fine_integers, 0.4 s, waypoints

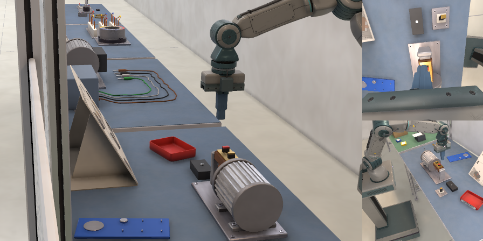R 572 -149 1073, 1 0 -100, -99 -17 -1, 0. Base. Camera 809 1425 1570, -8 -95 -31, -100 7 3
57201,-14914,107269,-23935,20242,-54,0,0,0,0

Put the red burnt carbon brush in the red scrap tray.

56973,-14260,106534,-23951,20242,-94,3400,2,1,4
